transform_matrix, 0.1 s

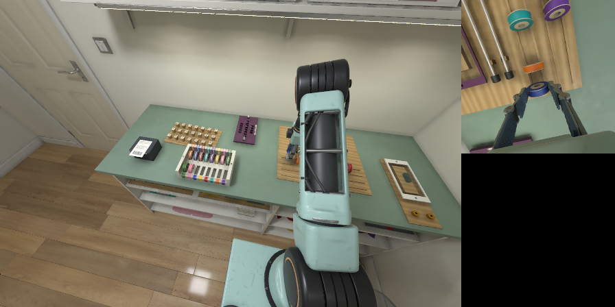R 604 -45 874, 3 0 -100, -100 1 -3, 52. Base. Camera -5 150 1563, 61 13 -78, 20 -98 0
matrix: -0.009 -1.000 0.028 0.604 -1.000 0.009 -0.004 -0.045 0.003 -0.028 -1.000 0.874; gripper: 0.052
base: 0.000 0.000 0.000

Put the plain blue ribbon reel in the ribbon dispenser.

matrix: -0.010 -1.000 0.024 0.598 -1.000 0.010 -0.003 -0.033 0.003 -0.024 -1.000 0.917; gripper: 0.042
